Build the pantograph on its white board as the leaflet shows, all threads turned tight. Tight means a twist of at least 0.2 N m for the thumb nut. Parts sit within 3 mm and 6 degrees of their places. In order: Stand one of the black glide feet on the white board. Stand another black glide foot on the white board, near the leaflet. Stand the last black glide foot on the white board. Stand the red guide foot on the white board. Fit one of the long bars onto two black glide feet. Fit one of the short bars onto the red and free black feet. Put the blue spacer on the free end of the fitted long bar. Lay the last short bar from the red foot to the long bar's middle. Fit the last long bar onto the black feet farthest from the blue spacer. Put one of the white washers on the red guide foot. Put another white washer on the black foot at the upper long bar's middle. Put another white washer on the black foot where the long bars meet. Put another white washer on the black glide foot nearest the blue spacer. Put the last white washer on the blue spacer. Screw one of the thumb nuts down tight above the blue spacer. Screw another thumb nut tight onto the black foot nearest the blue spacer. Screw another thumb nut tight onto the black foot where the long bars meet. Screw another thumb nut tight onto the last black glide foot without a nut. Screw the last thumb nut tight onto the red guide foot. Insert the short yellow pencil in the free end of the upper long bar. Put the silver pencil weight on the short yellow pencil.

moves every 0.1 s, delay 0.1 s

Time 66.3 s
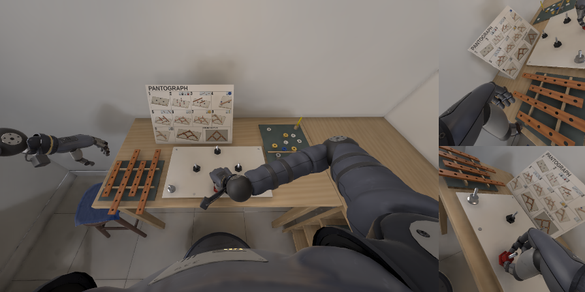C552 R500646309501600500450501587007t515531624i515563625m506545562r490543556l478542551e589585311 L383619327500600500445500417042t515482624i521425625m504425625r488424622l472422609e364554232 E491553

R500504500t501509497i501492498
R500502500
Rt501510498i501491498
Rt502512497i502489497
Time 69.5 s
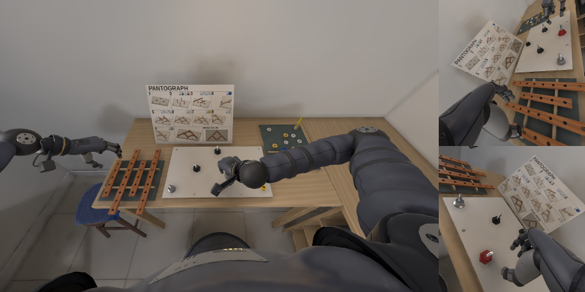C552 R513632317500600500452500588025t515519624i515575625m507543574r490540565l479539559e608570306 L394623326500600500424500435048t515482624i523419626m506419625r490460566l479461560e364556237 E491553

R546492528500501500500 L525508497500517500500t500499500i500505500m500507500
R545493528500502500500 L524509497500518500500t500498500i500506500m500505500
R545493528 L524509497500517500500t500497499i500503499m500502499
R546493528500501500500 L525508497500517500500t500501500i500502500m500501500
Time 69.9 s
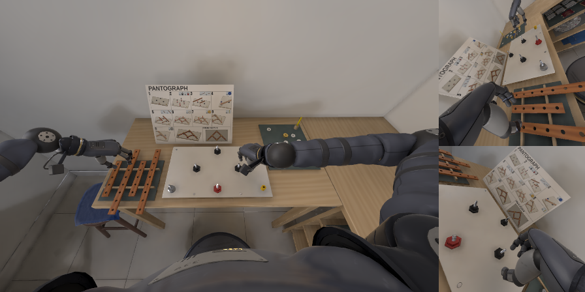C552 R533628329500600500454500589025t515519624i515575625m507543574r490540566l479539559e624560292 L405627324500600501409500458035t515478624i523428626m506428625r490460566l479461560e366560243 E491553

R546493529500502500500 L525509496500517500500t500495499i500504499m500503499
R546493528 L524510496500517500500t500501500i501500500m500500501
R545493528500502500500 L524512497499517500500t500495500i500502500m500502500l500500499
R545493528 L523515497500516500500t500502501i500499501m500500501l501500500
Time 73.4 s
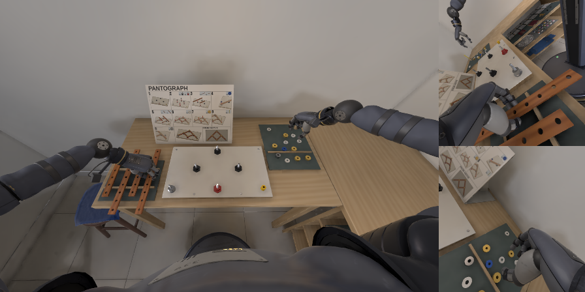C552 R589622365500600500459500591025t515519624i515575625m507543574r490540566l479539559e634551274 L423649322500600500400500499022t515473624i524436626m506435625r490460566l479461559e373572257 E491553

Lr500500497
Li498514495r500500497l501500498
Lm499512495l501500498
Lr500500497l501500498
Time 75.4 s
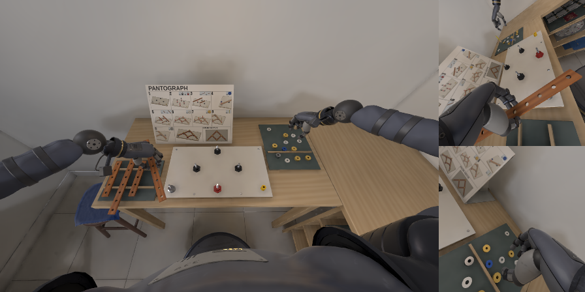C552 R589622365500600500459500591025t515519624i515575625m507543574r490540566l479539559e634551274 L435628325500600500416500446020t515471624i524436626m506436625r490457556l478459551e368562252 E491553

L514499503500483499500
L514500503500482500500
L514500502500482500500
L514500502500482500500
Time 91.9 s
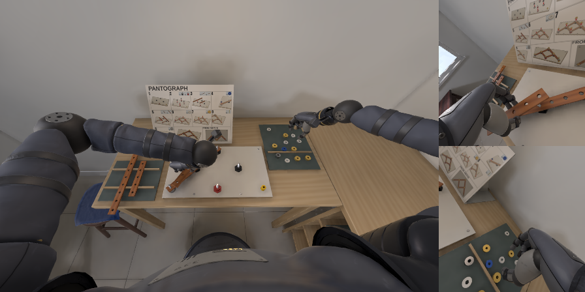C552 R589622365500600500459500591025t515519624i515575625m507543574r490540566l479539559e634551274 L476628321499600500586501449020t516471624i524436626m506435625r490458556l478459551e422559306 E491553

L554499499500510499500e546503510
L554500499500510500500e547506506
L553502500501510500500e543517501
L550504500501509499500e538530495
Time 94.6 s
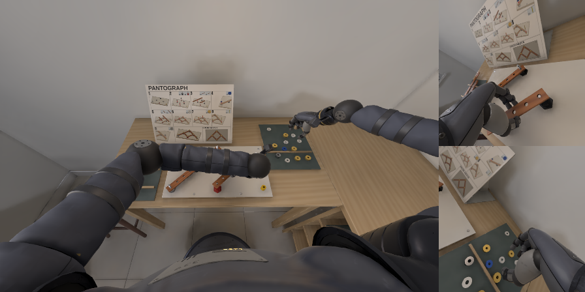C552 R589622365500600500459500591025t515519624i515575625m507543574r490540566l479539559e634551274 L512637322498600498573500432020t516471624i524436626m506435625r490457556l478459551e452581303 E491553

L501500500
hold
L500500500500505500500
L499500500500510500500
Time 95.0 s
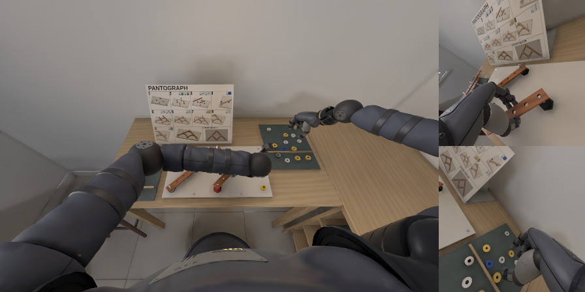C552 R589622365500600500459500591025t515519624i515575625m507543574r490540566l479539559e634551274 L512638322498600498573500431020t516471624i524436626m506435625r490457556l478459551e452581303 E491553

L498500499500507500500
hold
L500499500500498500500
L501500501500495500500
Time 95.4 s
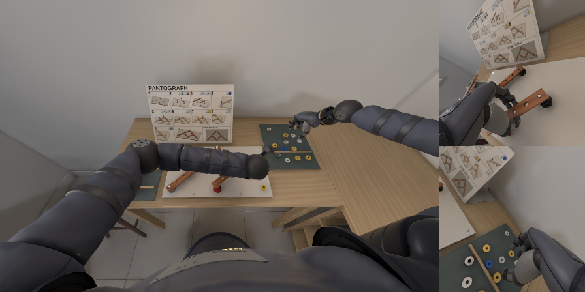C552 R589622365500600500459500591025t515519624i515575625m507543574r490540566l479539559e634551274 L512638322498600498569500428020t516471624i524436626m506435625r490457556l478459551e451580303 E491553

L501501500
L500502500
L499503500
hold
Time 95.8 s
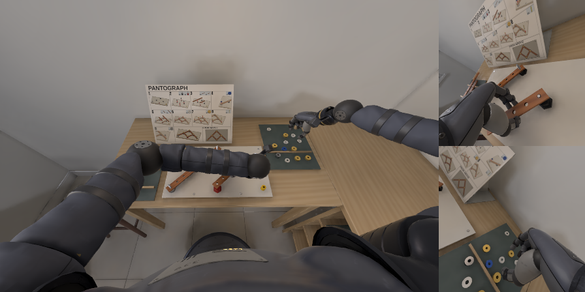C552 R589622365500600500459500591025t515519624i515575625m507543574r490540566l479539559e634551274 L512638322498600498571500430020t516471624i524436626m506435625r490457556l478459551e452581303 E491553

L499502499503500497500e495509496
L499501499505499495500e491515493
L499501499504497497500
L499500499501496499500
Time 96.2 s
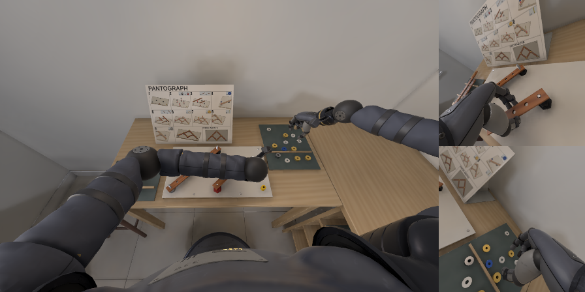C552 R589622365500600500459500591025t515519624i515575625m507543574r490540566l479539559e634551274 L512639322502600503573500432020t516471624i524436626m506435625r490457556l478459551e450586301 E491553

L500500500500502500500
L500500500500508500500
L500499500500504500500
L500500500500498500500e501506497
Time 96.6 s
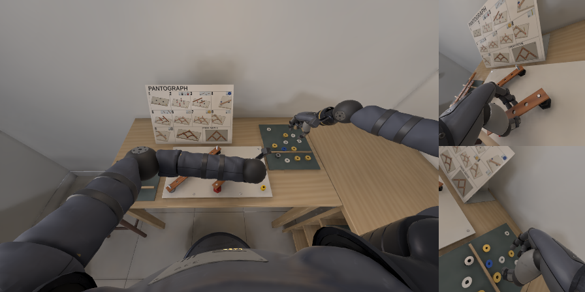C552 R589622365500600500459500591025t515519624i515575625m507543574r490540566l479539559e634551274 L512639322503600503570500428020t516471624i524436626m506435625r490457556l478459551e449585301 E491553

L500502500500497500500
L500502500
hold
L499501499
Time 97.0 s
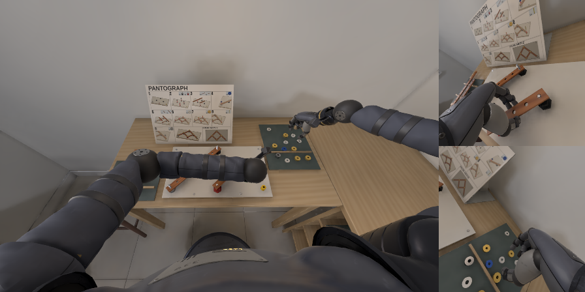C552 R589622365500600500459500591025t515519624i515575625m507543574r490540566l479539559e634551274 L512640322502600503572500430020t516471624i524436626m506435625r490457556l478459551e449587300 E491553

hold
hold
L500504500
L500508500
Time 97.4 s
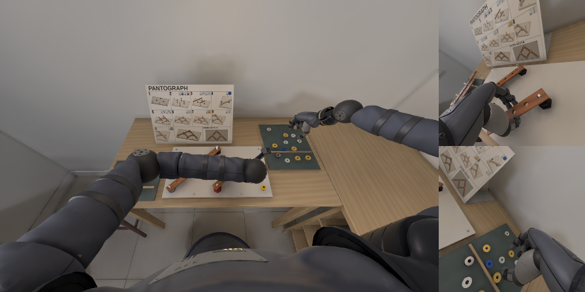C552 R589622365500600500459500591025t515519624i515575625m507543574r490540566l479539559e634551274 L512641322502600503572500430020t516471624i524436626m506435625r490457556l478459551e449587300 E491553

L500509500
L500508500e500509495
L500507500e500511493
L500505500t501482495i498511497m500508497e499509494
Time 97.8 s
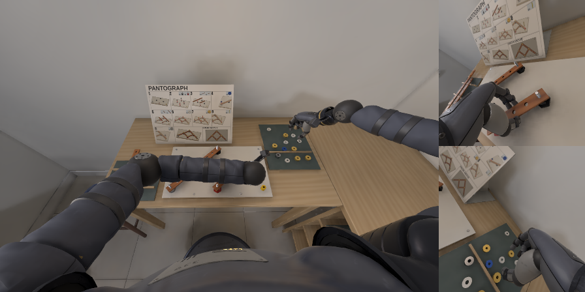C552 R589622365500600500459500591025t515519624i515575625m507543574r490540566l479539559e634551274 L512645322502600503572500430020t516471624i524436626m506435625r490457556l478459551e449591298 E491553

L500502500t500494499i499504499m500503499
Lt500501500i500499500m500499500
Lt500502500i500497500m500498500
Lt500502500i500496500m500496500
Lt500503500i500496500m500496500
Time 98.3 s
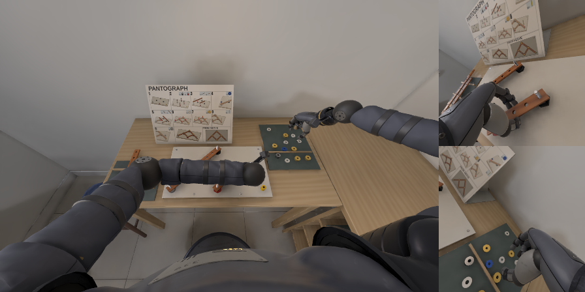C552 R589622365500600500459500591025t515519624i515575625m507543574r490540566l479539559e634551274 L512645322502600503572500430025t515474624i524434626m506434625r490457556l478459551e449592297 E491553

Lt500504500i500495500m500496500r500501504l500500503
Lt500503500l500501503
Lr500502507l501502506
Li499500500r500501504l500501504
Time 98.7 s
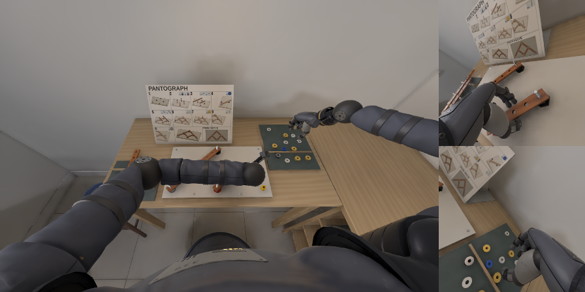C552 R589622365500600500459500591025t515519624i515575625m507543574r490540566l479539559e634551274 L512645322502600503572500430033t515477624i524429626m506429625r490458559l478459553e449592297 E491553

Ll500500503
Lr500500502l500500502
Lr500500502
Lr500500502
Lr500500502l501500501
hold
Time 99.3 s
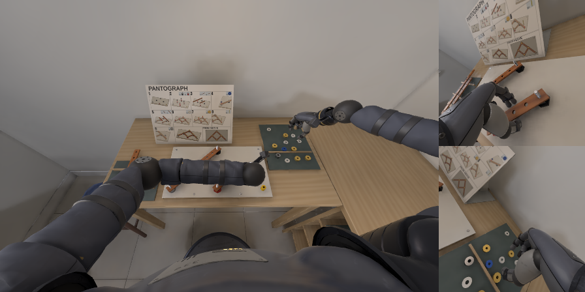C552 R589622365500600500459500591025t515519624i515575625m507543574r490540566l479539559e634551274 L512645322502600503572500430033t515478624i523429626m506429625r490459565l479460559e449592297 E491553

Rt500497501i500505501
Rt500487502i499515502 Ll500501501
Rt500477501i500524500
Rt500474498i500523498
Rt500481497i501516497
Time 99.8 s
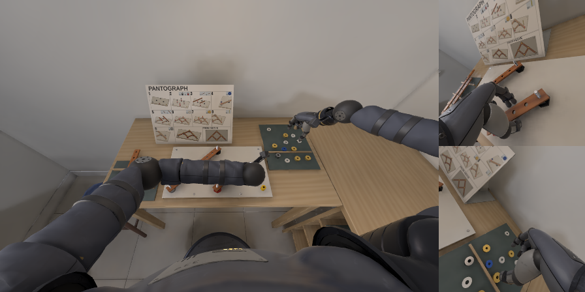C552 R589622365500600500459500591052t515501626i515594626m507543574r490540566l479539559e634551274 L512645322502600503572500430033t515478624i523429626m506429625r490459566l479461560e449592297 E491553

hold
hold
hold
R499501500500503500500t500504501i500496501 L499493500
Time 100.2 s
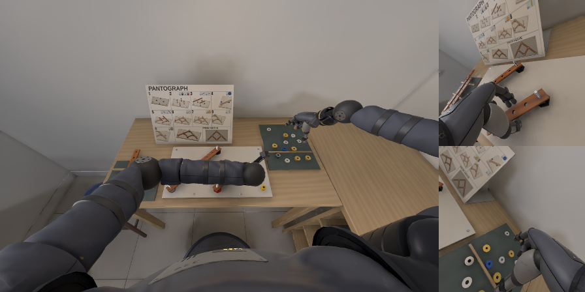C552 R589622365500600500459500591071t515488623i515605624m507543574r490540566l479539559e634551274 L512645322502600503572500430033t515478624i523429626m506429625r490459566l479461560e449592297 E491553

R499502500500506500500t500512502i500489502 L498484500t500504500i500496500m500496500e497491506
R499504499500509500500t500516500i499488501 L489475500500503500500e486478513
R500506500500513499500t500513497i500487495 L477470501500507500500e472468517
R499507500500516499500t500510493i500489491 L463475502500511500500e456467513
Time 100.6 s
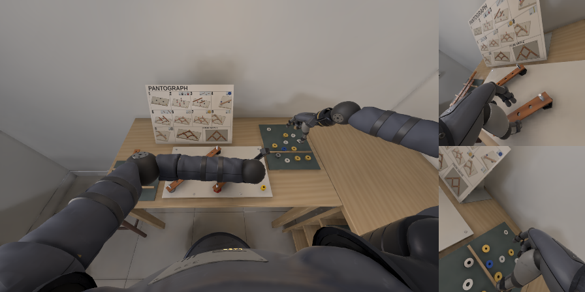C552 R589623364500600500470500595052t515501624i515593625m507543574r490540566l479539559e633552275 L508637322503600503569500428040t515481624i523426626m506426625r490459566l479461560e442583302 E491553

R498507500500517500500t501511486i501487483 L451484502500515501500e443472504
R498506500500517500500t501510486i500494490 L447490502500516501500e436477495
R499507500500518500500t500504491i500497492 L447493502499516501500e435478488
R499507500500518500500t499501497i499500500 L447493503499516501500e435475481
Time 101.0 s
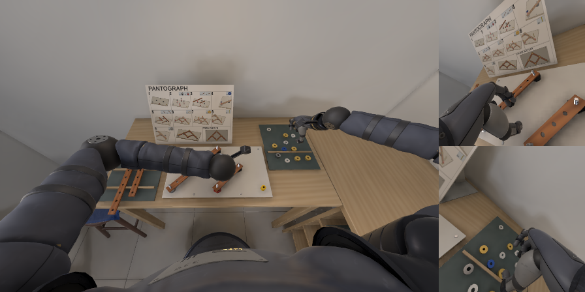C552 R589627365500600500495500600031t516515610i516579610m507543574r490540566l479539559e633553277 L488630323502600503551501414041t515481624i523425626m506425625r490459566l479461560e416572301 E491553

R499507500500518500500t499505499i500495499m500500498r500500499l500500499 L447493503500516501500
R499507500500518500500t500502500i500498500m500500499r501500500l500501500 L447493502500516501500
R499507500500517500500t501506499i501494497m500500498r500500498l500501499 L447494502500517501500
R499508499500517500500t501499498i500501498m500500501r500500501l500500501 L447493503500517500500e445476449
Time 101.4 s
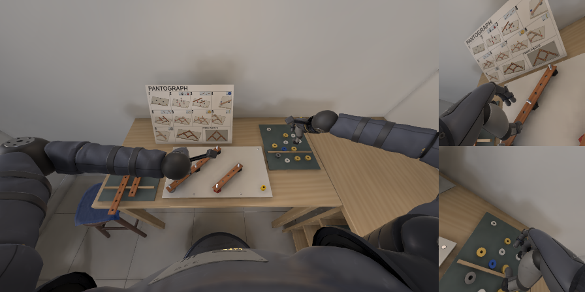C552 R588630365500600500522500597027t515517608i516576609m507543573r490540565l479539559e631555281 L464627324501600502528501404041t515481624i523425626m506425625r490459566l479461560e388562285 E491553

R499508499500518500500t501502498i501498498m499500500r499500500l501500500 L446493503500516500500e451475444
R500507500500518499500t500497499i500503500m500500501r500500501l500499501 L447493502500516501500e458477441
R500508500500517499500t500503499i500496500r500500501 L447493502500516501500
R499508500500517500500t500504500i500495501 L446493503499516500500
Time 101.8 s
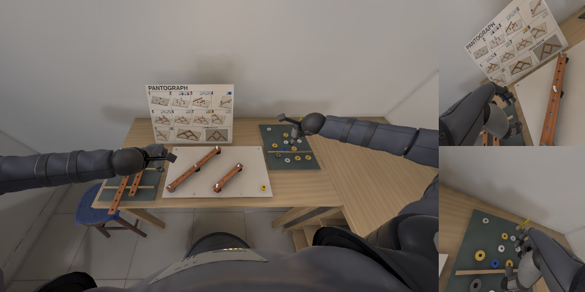C552 R588633365500600500548500588026t516518607i516576607m506543574r490540565l479539559e627557287 L440624325501600501503501400041t515481624i523425626m506425625r490459566l479461560e370552259 E491553

R499508500500518500500 L447494503499516500500
R499508500500518500500i500497500e489503516 L447493503500517501500
R499508500500517500500t500502500e489504515 L447494502500517501500
R500507500500516500500t500499500 L449493503500516500500
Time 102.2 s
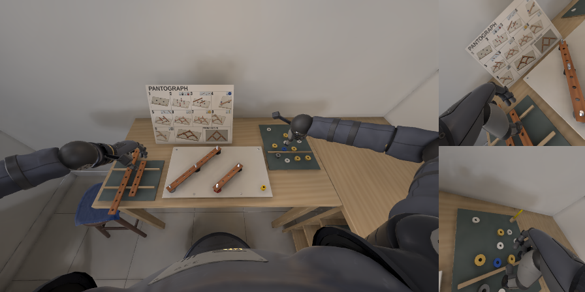C552 R588637365500600500570500572019t516523607i517570608m507543574r490540566l478539560e623559293 L416621326501600500478500402041t515481624i523425626m506425625r490459566l479461560e364548239 E491553

R500508500499516500500t500500499i500497499r500500499l501501499 L451494503500516500500
R500508500499517499500t501501500i500500499r500501500l501500500 L451494502500516501500
R499509500500517499500i500501500 L451494503500516501500
R499509501500517500500 L461497502500513500500
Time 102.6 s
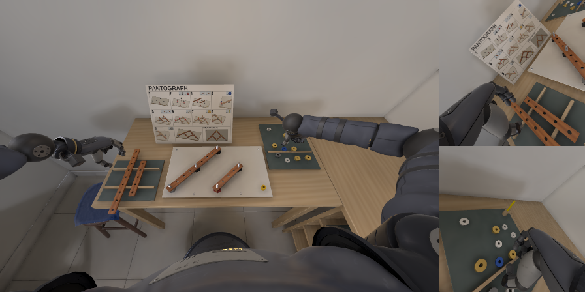C552 R588640365500600499586500551018t517523606i517569607m507543574r490540566l479539559e618563299 L394618327500600500456500410041t515481624i523425626m506425625r490459566l479461560e363548232 E491553

R499509500500516500500 L473500501500510500500
R500508500500513500500 L485502500
R500506500500509500500 L494503500500503501500
R500504500500505500500 L499503500
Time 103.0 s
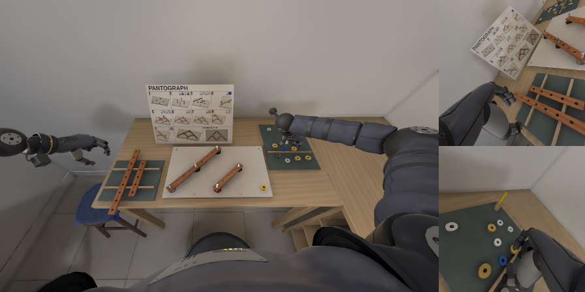C552 R588644365500600499595500531018t517524607i517570608m507543574r490541566l479539560e614566302 L383618327500600500446500416041t515481624i523425626m506425625r490459566l479461560e363548233 E491553

R500503499500502500500 L500502500
R500503500500501500500
R500502500
hold
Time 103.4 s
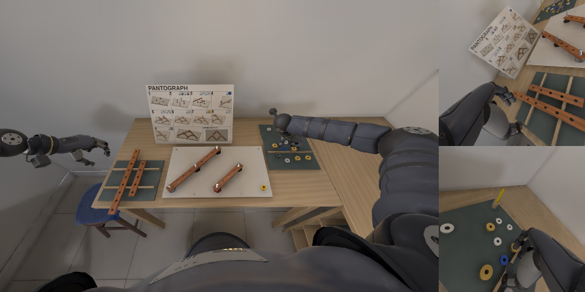C552 R587646365500600499596500528018t517524607i517570608m507543574r490541566l479539560e613567302 L383619327500600500445500417041t515481624i523425626m506425625r490459566l479461560e363549233 E491553

hold
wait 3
R501510500e498502501
R502519499e496505502
R502521499e495508502
